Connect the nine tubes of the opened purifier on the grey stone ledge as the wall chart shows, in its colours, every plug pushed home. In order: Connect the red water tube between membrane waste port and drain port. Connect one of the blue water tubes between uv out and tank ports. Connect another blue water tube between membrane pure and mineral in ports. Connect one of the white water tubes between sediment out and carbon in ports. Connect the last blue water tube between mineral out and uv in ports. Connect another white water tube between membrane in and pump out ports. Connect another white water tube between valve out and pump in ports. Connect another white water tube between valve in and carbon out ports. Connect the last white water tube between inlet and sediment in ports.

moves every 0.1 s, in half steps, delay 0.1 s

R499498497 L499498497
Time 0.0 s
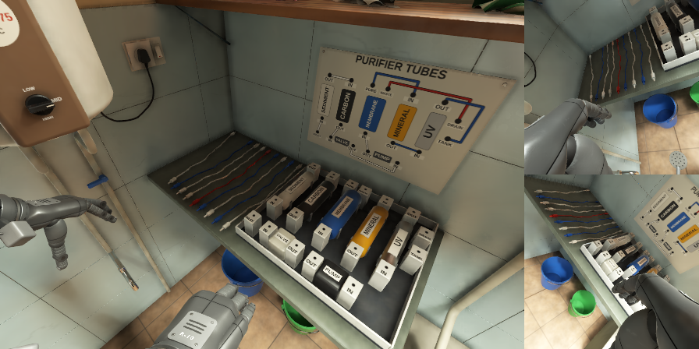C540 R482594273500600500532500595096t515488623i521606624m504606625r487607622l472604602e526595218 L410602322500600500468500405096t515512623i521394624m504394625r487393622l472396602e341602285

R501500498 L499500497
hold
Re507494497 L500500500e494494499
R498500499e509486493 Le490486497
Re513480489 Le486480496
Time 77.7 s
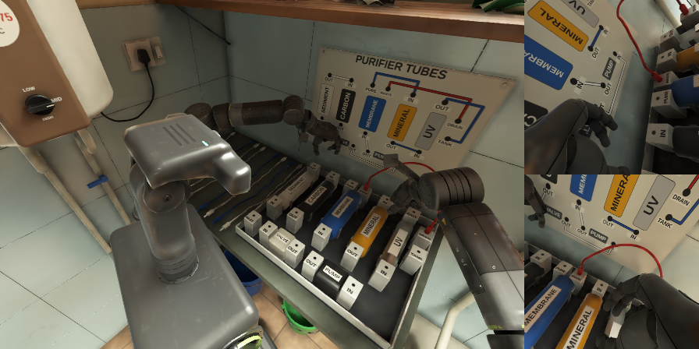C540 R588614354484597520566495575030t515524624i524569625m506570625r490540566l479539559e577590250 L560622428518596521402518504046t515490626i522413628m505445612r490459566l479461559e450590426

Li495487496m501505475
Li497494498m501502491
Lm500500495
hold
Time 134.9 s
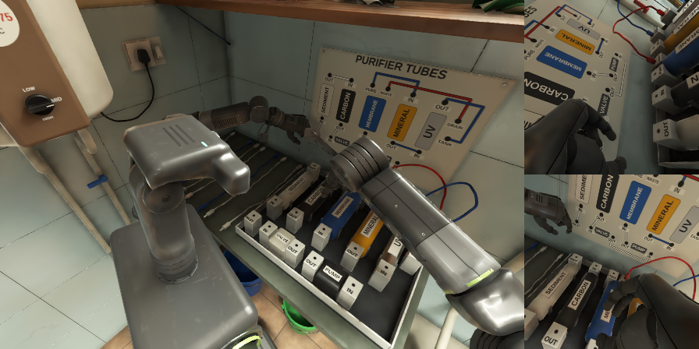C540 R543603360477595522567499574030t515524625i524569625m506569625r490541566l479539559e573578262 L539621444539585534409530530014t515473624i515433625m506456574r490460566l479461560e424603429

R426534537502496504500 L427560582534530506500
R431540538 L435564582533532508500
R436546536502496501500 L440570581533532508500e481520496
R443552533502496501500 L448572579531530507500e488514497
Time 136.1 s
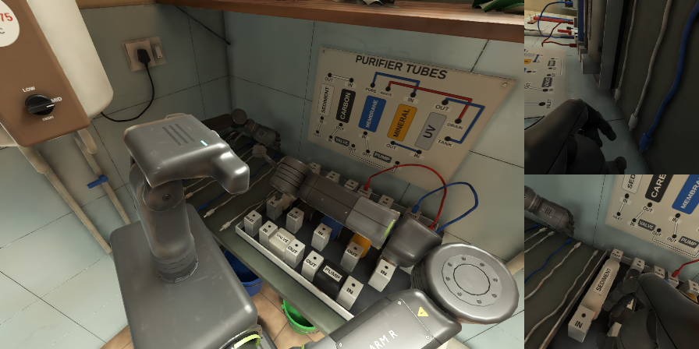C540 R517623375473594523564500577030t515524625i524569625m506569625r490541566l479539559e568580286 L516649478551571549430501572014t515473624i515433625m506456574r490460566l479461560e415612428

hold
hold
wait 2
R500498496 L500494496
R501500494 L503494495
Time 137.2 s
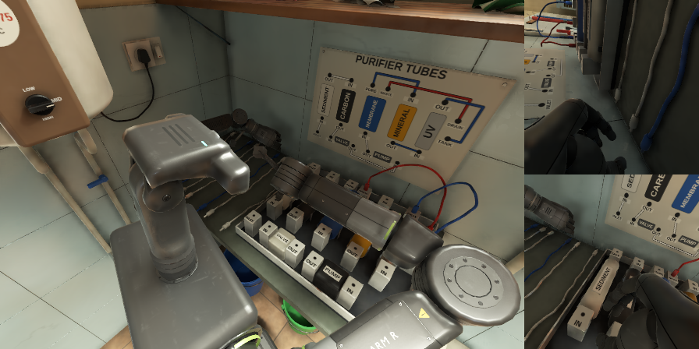C540 R517623375473594523564500577030t515524625i524569625m506569625r490541566l479539559e568580286 L517649477551571549430500572014t515473624i515433625m506456574r490460566l479461560e415612428

L499540495516496484500
L499550495520494479500
L496552495519494484500
L496546495514496488500
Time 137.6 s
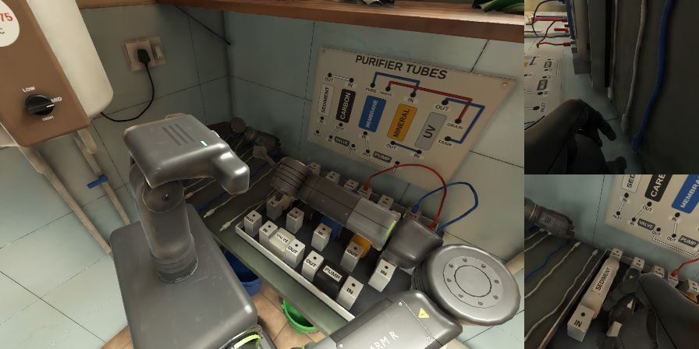C540 R517623375473594523564500577030t515524625i524569625m506569625r490541566l479539559e568580286 L517655477555561556429500570014t515473624i515433625m506456574r490460566l479461560e411615427

L498530496
L499520497
L501506498
hold
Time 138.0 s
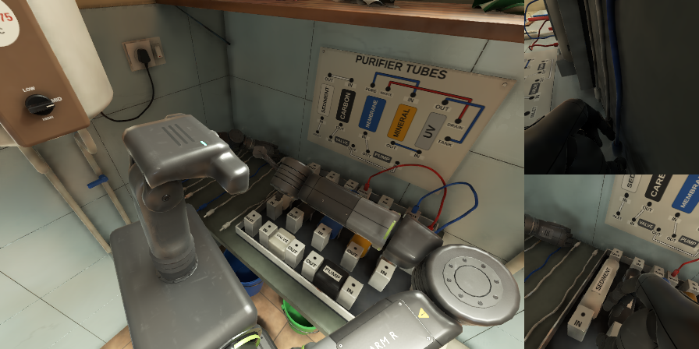C540 R517623375473594523564500577030t515524625i524569625m506569625r490541566l479539559e568580286 L517662477557554561427500569014t515473624i515433625m506456574r490460566l479461560e409618426

hold
Lt500495499i500505499m500500499r500499499l500500499
Lt501494499i501506499m500500497r500500497l500500497
L499496497t501494499i501506499l501500497
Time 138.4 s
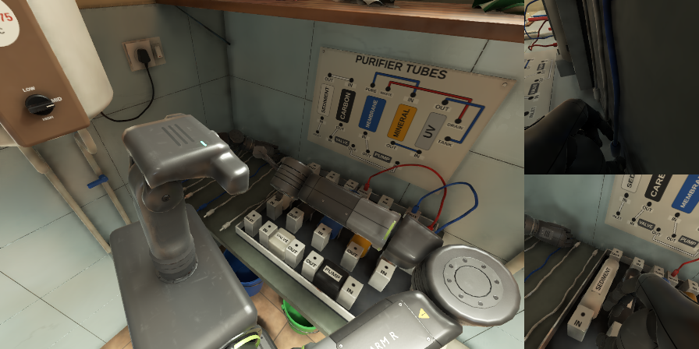C540 R517623375473594523564500577030t515524625i524569625m506569625r490541566l479539559e568580286 L517663477558555561427500569011t515472624i515435625m506457573r490460565l479460559e409618426

L499486497t501496499i501505499m500500497r500500497
L498478496t501495499i501506498m500500497r500500497l501499498
L499478495t500494499i500506498m500500497r500500497l500500498
R500496496 L499486495t500498500i500502500m500500497r500500497l500500498
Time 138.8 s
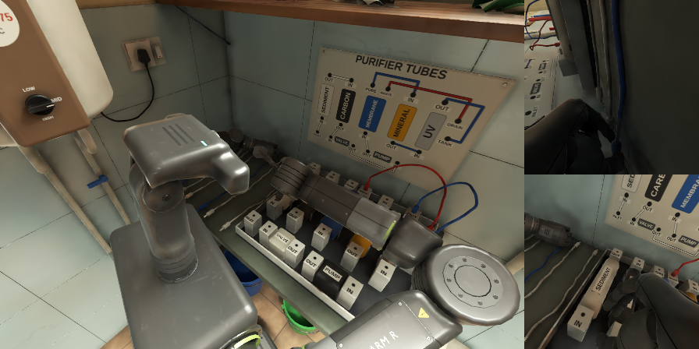C540 R517623375473594523564500577030t515524625i524569625m506569625r490541566l479539559e568580286 L516661477557555561427500569004t516467623i516440624m506456569r490460561l479460556e409618426

Lt500498500i500502500m500500497r500500497l500500498
Lt500497500m500500497r500499498l500499498
Li500504499l500499498
L499492497t501492498i501507498m500499498r499499499
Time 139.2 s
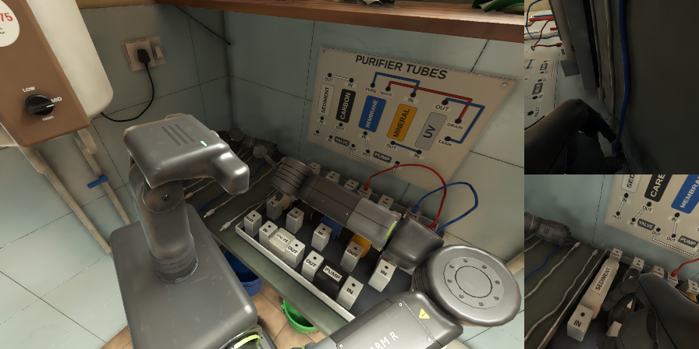C540 R517623375473594523564500577030t515524625i524569625m506569625r490541566l479539559e568580286 L516660477557555561427500569004t516467623i516440624m506456566r491460558l479460553e408617426

L499486497497500501500t500490497i501510497r499499499l500499499
L498476496496500502500t501489496i502511497m500499498l500499499
L495464492494498506500r500499499
L494450490490498508500t501489497r500499499l500500499
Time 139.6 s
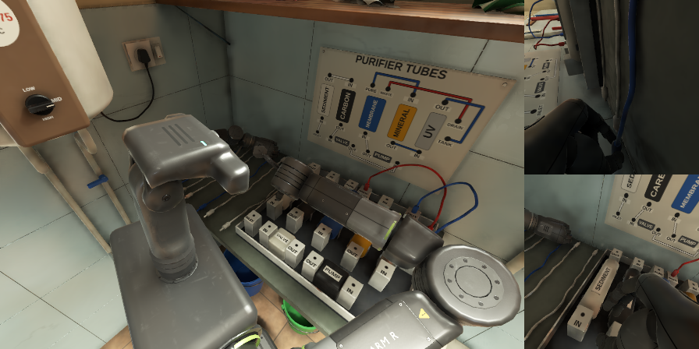C540 R517623375473594523564500577030t515524625i524569625m506569625r490541566l479539559e568580286 L516658477557556560427500569003t515465623i516441624m506455564r490459557l478458552e408617426

L493438489486498512500r500499499
L491428488484496516500i501511496r500499499
L489418484480496518500
L485410482476494521500
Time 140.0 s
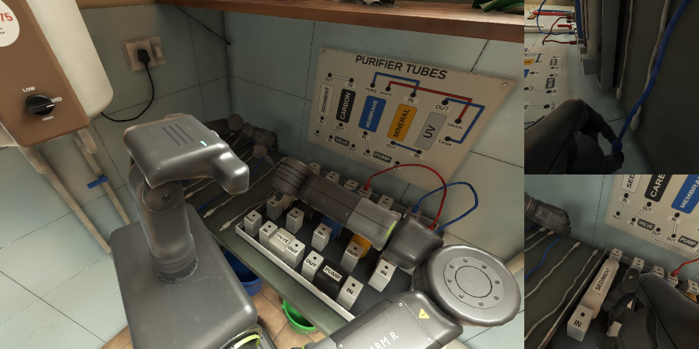C540 R517623375473594523564500577030t515524625i524569625m506569625r490541566l479539559e568580286 L515647475551566555426500567002t515465624i516441625m506455563r490458556l478458551e408613426

L484402481472492523500
L485402479471490525500t501485495i502515495e538464511
L484404476468488525500t502482493i503517493e540456510
L482410475468488525500t502479492i504520492
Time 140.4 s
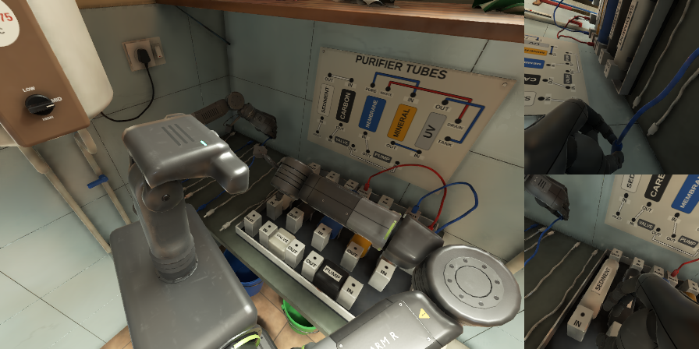C540 R517623375473594523564500577030t515524625i524569625m506569625r490541566l479539559e568580286 L511630471537582544422501563002t515465624i516441625m506455563r490457556l478458551e413608427

L480414474467486524500t502477490i504523490
L479418473467484524500t503474489i504526488
L480424472466484522500t504473488i502527487
L478426471466482522500t507474489
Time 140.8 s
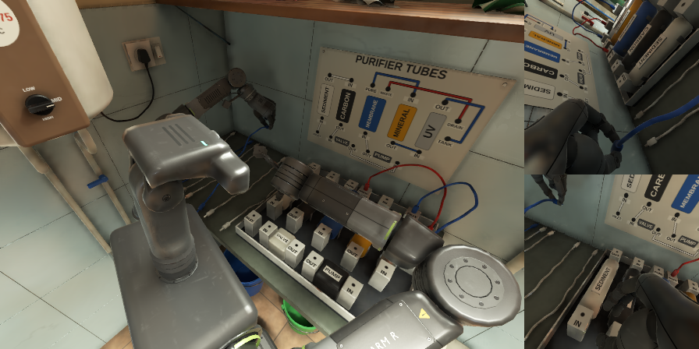C540 R517623375473594523564500577030t515524625i524569625m506569625r490541566l479539559e568580286 L507615466520594528417501555000t512464623i519441625m506455563r490457556l478458551e421600428

R499498497 L478430471467482520500t507476490i502523489
L476432470467480520500t508479491i503520491r500499499
L476436470466478517500t507477490i503522490
L475438468467476515500t507479492i500521491
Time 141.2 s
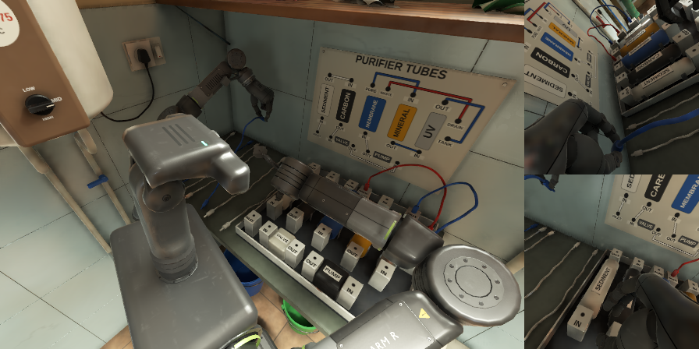C540 R517623375473594523564500577030t515524625i524569625m506569625r490541566l479539559e568580286 L502602461505600508410502544000t514464623i521441625m506455563r490457556l478458551e428593428

L473442467468476514500t506488496i499513495m500499499l500499499
L471442466467476513500t505489496i502511496e503472490
L471446466466474510500t502489496
L470448464467472508500l501500500
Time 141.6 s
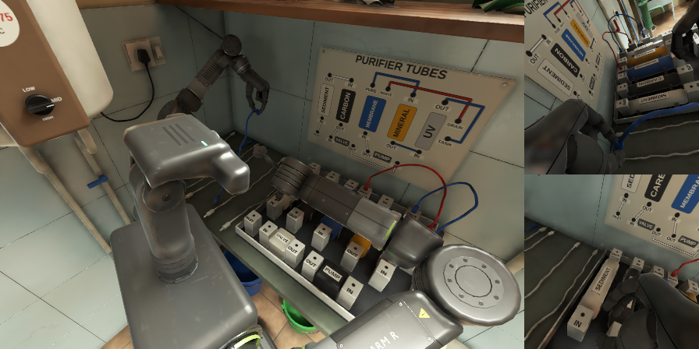C540 R517623375473594523564500577030t515524625i524569625m506569625r490541566l479539559e568580286 L496591454497599486404502529002t518465623i516441625m506454562r490457555l478458550e431588427

L469452463468470507500
L469452463471470506500
L470454461472470504500
L469456458471468501500
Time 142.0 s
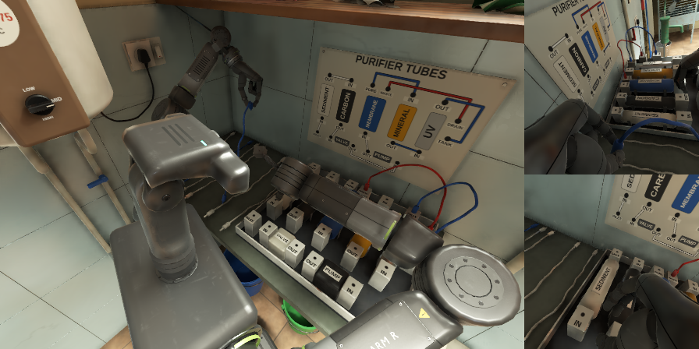C540 R517623375473594523564500577030t515524625i524569625m506569625r490541566l479539559e568580286 L491582447498594466400501509002t517465623i516441625m506454562r490456555l478458550e427586426

L467460457472466500500
L467464457475468499500
L469466458478470498500
L473470463480472498500
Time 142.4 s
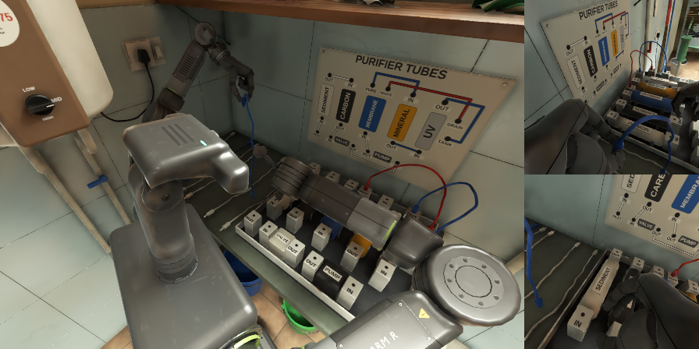C540 R517623375473594523564500577030t515524625i524569625m506569625r490541566l479539559e568580286 L485575439507587451401501488002t517465623i516441625m506454562r490456555l478458550e418588425

L476474467485474498500
L481480470489478498500t500489497
L485484475491482499500
L489488479492486498500
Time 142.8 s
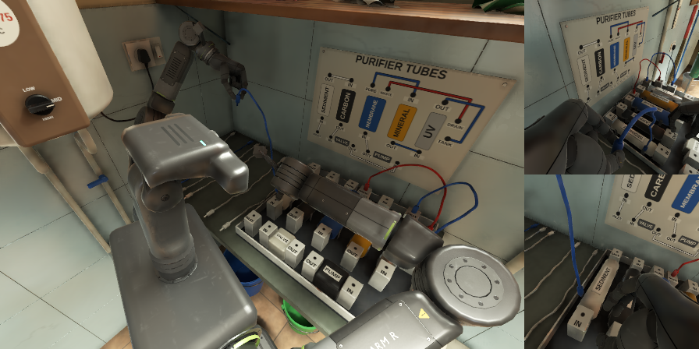C540 R517623375473594523564500577030t515524625i524569625m506569625r490541566l479539559e568580286 L481571433517582445404501472003t517465623i516441625m506454562r490456555l478458550e411591424

L492490486494490499500
L494494490
hold
hold
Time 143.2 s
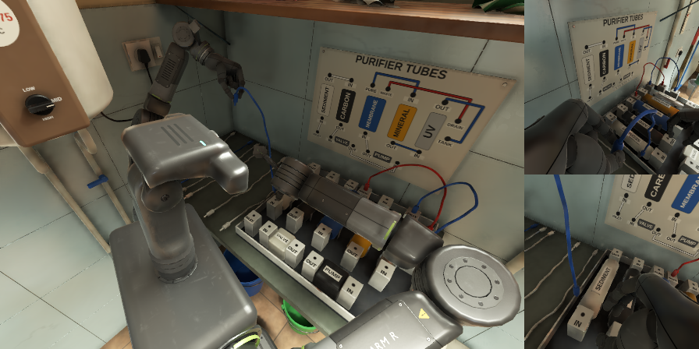C540 R517623375473594523564500577030t515524625i524569625m506569625r490541566l479539559e568580286 L480570431521580443406500466003t517465624i516441625m506454562r490456555l478458550e408593423

Lt499489496
hold
hold
hold
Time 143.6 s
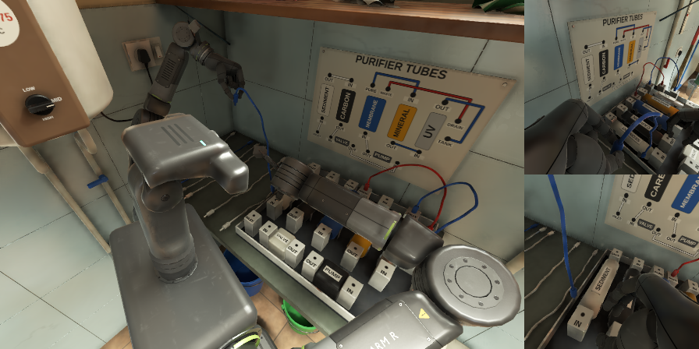C540 R517623375473594523564500577030t515524625i524569625m506569625r490541566l479539559e568580286 L480570431520580443406500466002t516465624i516441625m506454562r490456555l478458550e408593423

hold
hold
hold
hold
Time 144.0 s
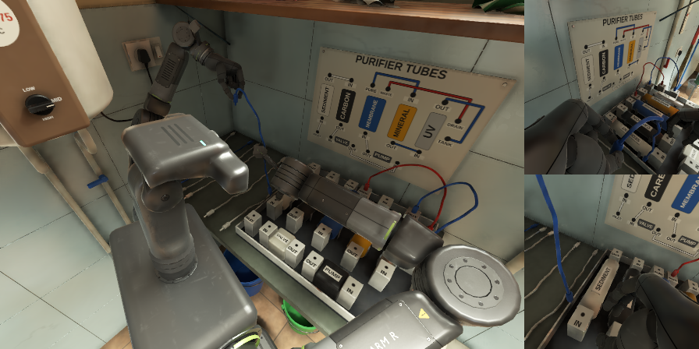C540 R517623375473594523564500577030t515524625i524569625m506569625r490541566l479539559e568580286 L480570431520580443406500466002t515465623i516441625m506454562r490456555l478458550e408593423

hold
hold
hold
hold
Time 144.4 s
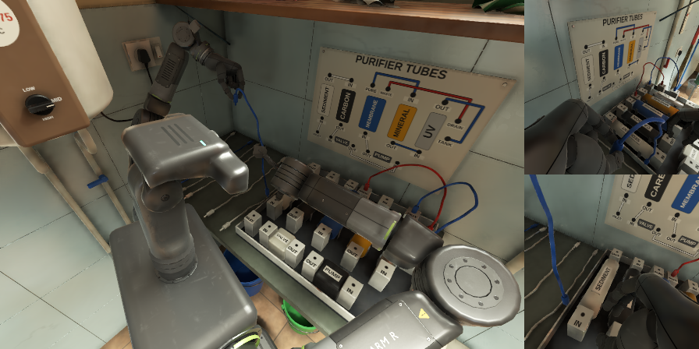C540 R517623375473594523564500577030t515524625i524569625m506569625r490541566l479539559e568580286 L480570431520580443406500466002t515465623i516441625m506454562r490456555l478458550e408593423

hold
hold
hold
hold
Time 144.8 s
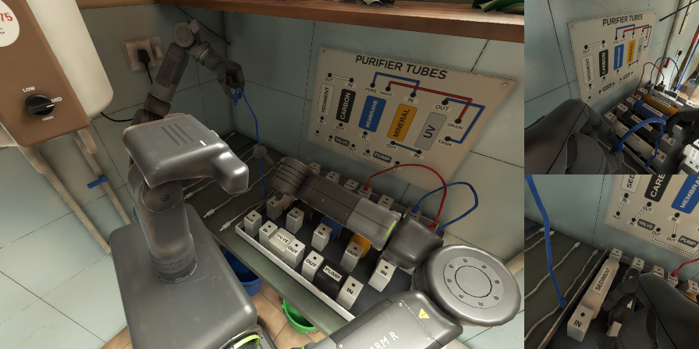C540 R517623375473594523564500577030t515524625i524569625m506569625r490541566l479539559e568580286 L480570431520580443406500466002t515465623i516441625m506454562r490456555l478458550e408593423

hold
hold
hold
hold
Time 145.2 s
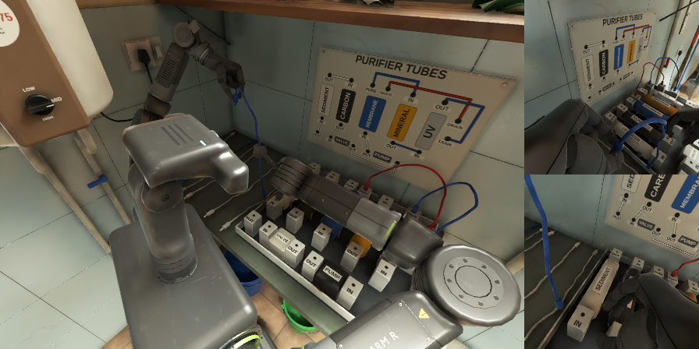C540 R517623375473594523564500577030t515524625i524569625m506569625r490541566l479539559e568580286 L480570431520580443406500466002t515465623i516441625m506454562r490456555l478458550e408593423

hold
hold
hold
hold
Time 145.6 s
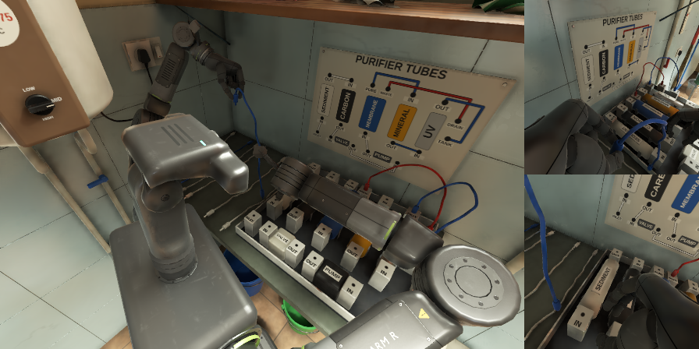C540 R517623375473594523564500577030t515524625i524569625m506569625r490541566l479539559e568580286 L480570431520580443406500466002t515465623i516441625m506454562r490456555l478458550e408593423

hold
hold
hold
hold
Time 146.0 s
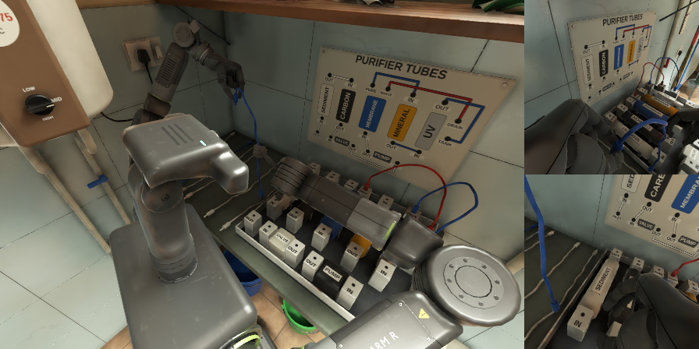C540 R517623375473594523564500577030t515524625i524569625m506569625r490541566l479539559e568580286 L480570431520580443406500466002t515465623i516441625m506454562r490456555l478458550e408593423

hold
hold
hold
hold
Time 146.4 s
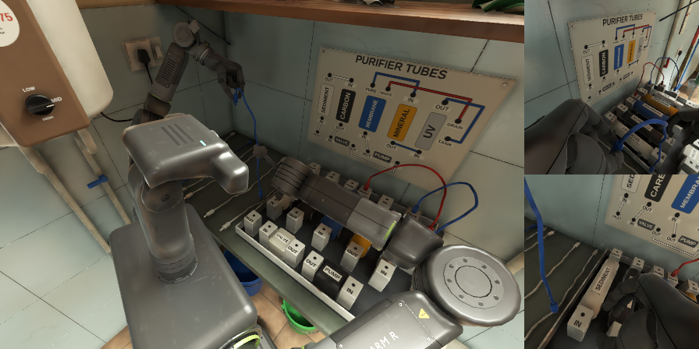C540 R517623375473594523564500577030t515524625i524569625m506569625r490541566l479539559e568580286 L480570431520580443406500466002t515465623i516441625m506454562r490456555l478458550e408593423

hold
hold
hold
hold
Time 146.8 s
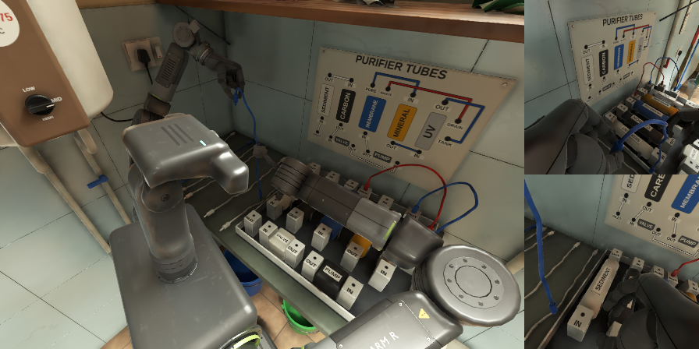C540 R517623375473594523564500577030t515524625i524569625m506569625r490541566l479539559e568580286 L480570431520580443406500466002t515465623i516441625m506454562r490456555l478458550e408593423

hold
hold
hold
hold
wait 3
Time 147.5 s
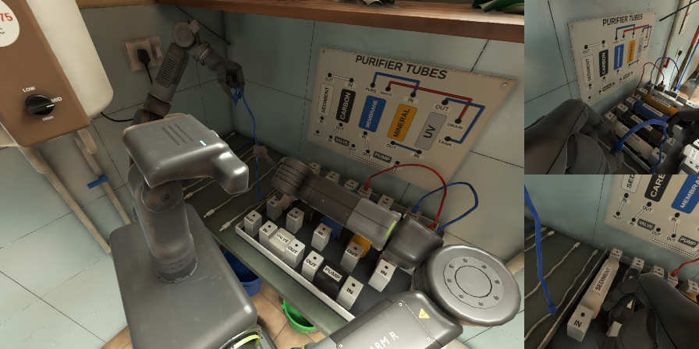C540 R517623375473594523564500577030t515524625i524569625m506569625r490541566l479539559e568580286 L480570431520580443406500466002t515465623i516441625m506454562r490456555l478458550e408593423

hold
hold
hold
hold
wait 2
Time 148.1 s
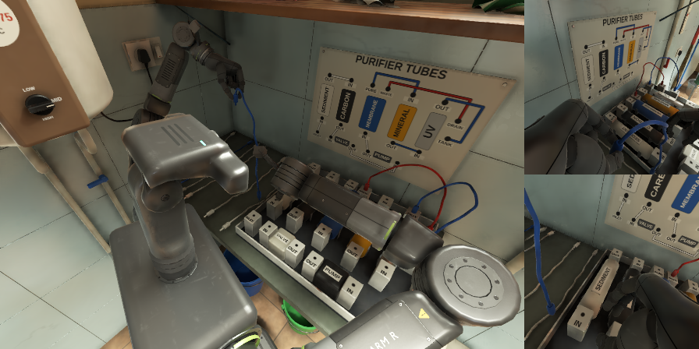C540 R517623375473594523564500577030t515524625i524569625m506569625r490541566l479539559e568580286 L480570431520580443406500466002t515465623i516441625m506454562r490456555l478458550e408593423

hold
hold
Lt502488496
hold
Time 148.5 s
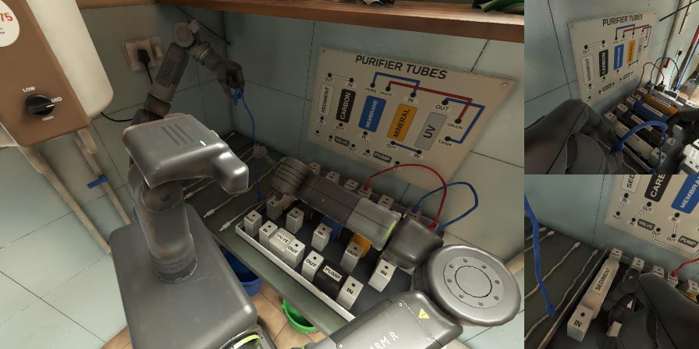C540 R517623375473594523564500577030t515524625i524569625m506569625r490541566l479539559e568580286 L480570431520580443406500466002t515465623i516441625m506454562r490456555l478458550e408593423

hold
hold
hold
hold
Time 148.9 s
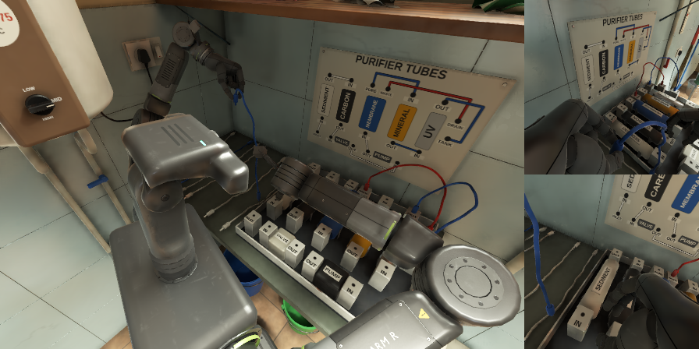C540 R517623375473594523564500577030t515524625i524569625m506569625r490541566l479539559e568580286 L480570431520580443406500466002t515465623i516441625m506454562r490456555l478458550e408593423

hold
hold
hold
hold
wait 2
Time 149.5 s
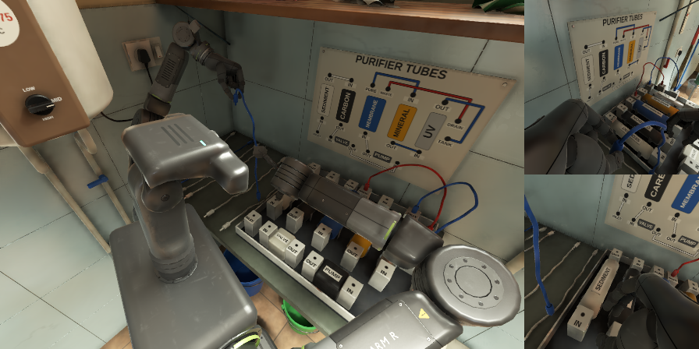C540 R517623375473594523564500577030t515524625i524569625m506569625r490541566l479539559e568580286 L480570431520580443406500466002t515465623i516441625m506454562r490456555l478458550e408593423

hold
R494500506500498500500
R489504519501494498500
R478526536499492497500
R472552546499490497500
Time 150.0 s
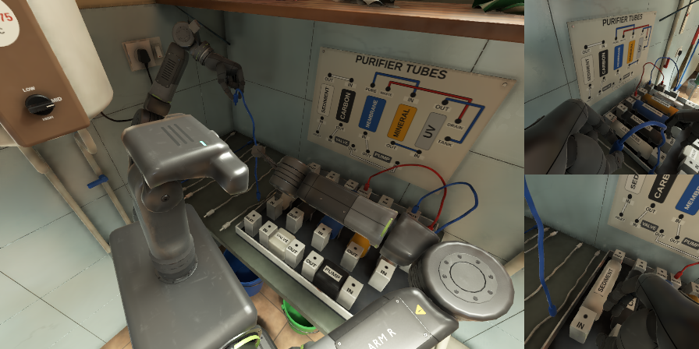C540 R516623377473594522563499578030t515524625i524569625m506569625r490541566l479539559e568581287 L480570431520580443406500466002t515465623i516441625m506454562r490456555l478458550e408593423

R462576552499490497500
R459584553499488497500
R453576551499490497500
R452560546499492497500
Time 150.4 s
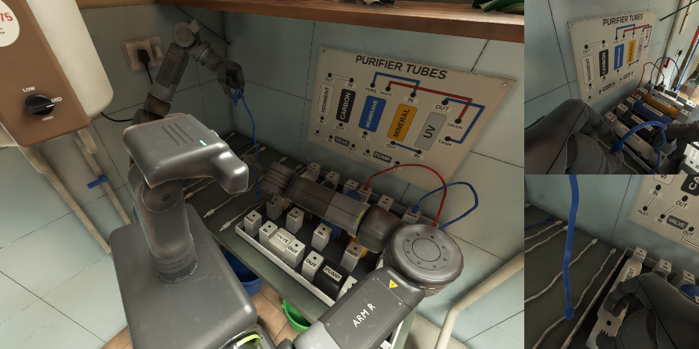C540 R509638387473595519557500582030t515524625i524569625m506569625r490541566l479539559e564587299 L480570431520580443406500466002t515465623i516441625m506454562r490456555l478458550e408593423

R451536536
R453526528i499500500m500503502
R464504521
R476498513
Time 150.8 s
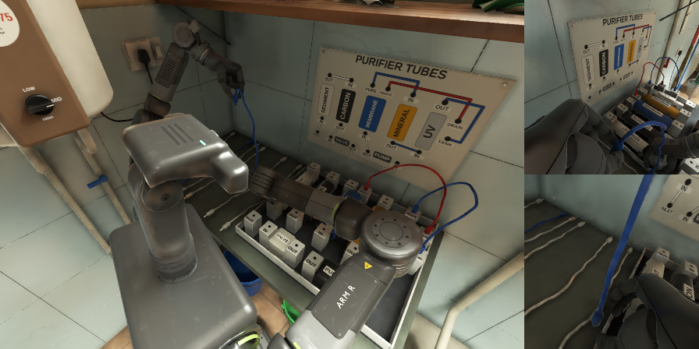C540 R500645395474595518555500584030t515524625i524569625m506569625r490541566l479539559e558591309 L480570431520580443406500466002t515465623i516441625m506454562r490456555l478458550e408593423

R488496504
hold
hold
R501498498
hold
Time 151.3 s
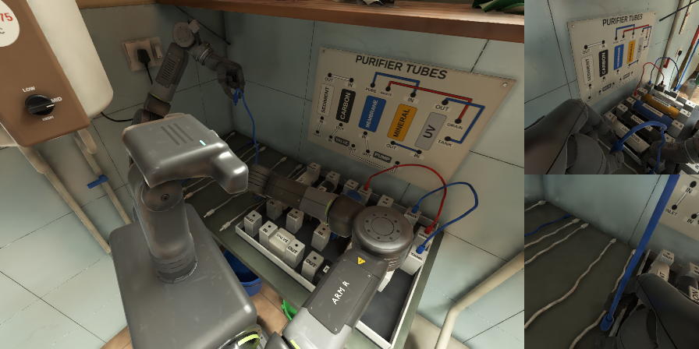C540 R498645396474595518555499584030t515524625i523569625m506570625r490541566l479539559e555591312 L480570431520580443406500466002t515465623i516441625m506454562r490456555l478458550e408593423

hold
R499498497501498498500
Rt500504499i500499500m500498500
R499496497t500506499i500497500m500495500
Rt500506500
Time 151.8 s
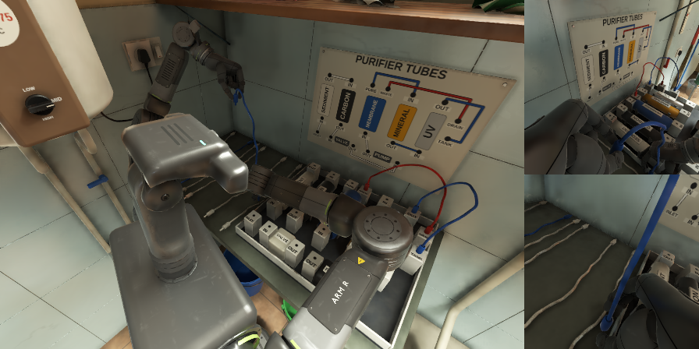C540 R498645396474595518554499584025t515527624i523568625m506568625r490541566l479539559e555591312 L480570431520580443406500466002t515465623i516441625m506454562r490456555l478458550e408593423

Ri500497500m500495500
Rt500503500i500497500m500495500
Rt500504500i500497500m500495500
Rt500504500i500497500m500495500
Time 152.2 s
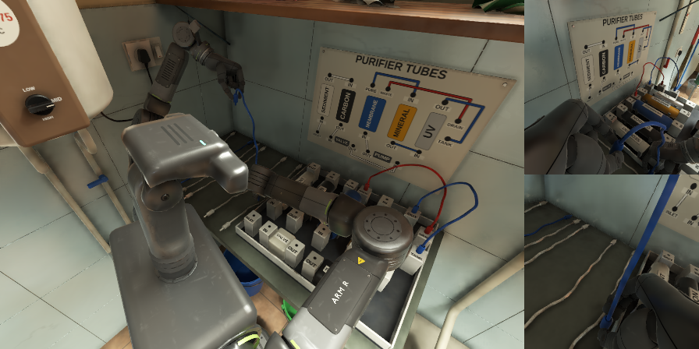C540 R498645396474595518554499584017t515531624i523565625m506562625r490541566l479539559e555591312 L480570431520580443406500466002t515465623i516441625m506454562r490456555l478458550e408593423

Rt500504500i500497500m500495500
Rt500504500i500497500m500495500
Rt499502500i500497501m500499500
Rt499499500i500496501
